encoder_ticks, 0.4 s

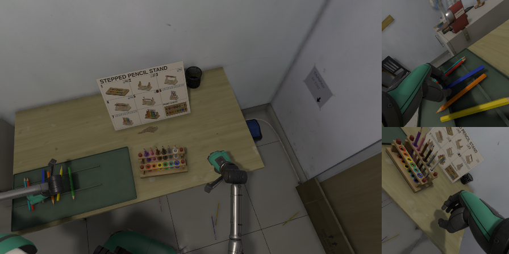R joints 48 36 -35 77 65 -66 -37, 607 -219 899, 10 -7 -99, 62 78 1, 24, tips 15 27 124, 21 66 125, 4 66 126, -13 67 122, -28 69 110. L joints 20 80 -59 116 -136 104 -9, 231 475 788, -4 21 -98, 56 -80 -19, 5, tips 15 -36 125, 24 -57 126, 6 -56 126, -10 -41 60, -21 -40 54. Torso joints 294. Base. Camera 271 -228 1937, 41 16 -90, 37 -93 1
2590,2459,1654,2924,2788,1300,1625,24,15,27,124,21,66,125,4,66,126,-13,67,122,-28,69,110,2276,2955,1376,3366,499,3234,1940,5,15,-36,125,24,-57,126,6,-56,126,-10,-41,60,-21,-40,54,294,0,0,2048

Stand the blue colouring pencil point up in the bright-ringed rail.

2590,2459,1654,2924,2787,1300,1625,24,16,27,124,21,66,125,4,66,126,-12,66,122,-28,69,110,2359,2964,1497,3405,770,3269,2014,0,16,-46,122,23,-52,124,6,-51,124,-10,-42,57,-21,-41,52,294,0,0,2048
